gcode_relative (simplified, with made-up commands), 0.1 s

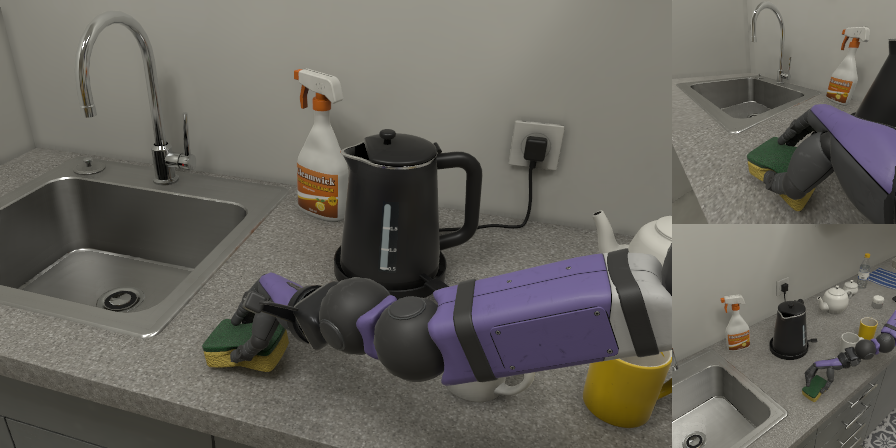R 649 -97 42, 61 8 -79, 37 -91 20, 43, tips 17 14 122, 21 70 123, 4 74 123, -13 68 120, -27 68 107. Base. Camera 342 447 541, 27 -83 -48, -95 -31 0

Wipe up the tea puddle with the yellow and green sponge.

G91 G1 X3.3 Y0.7 Z-4.7 A-0.1 B0.0 C0.7 S28.0
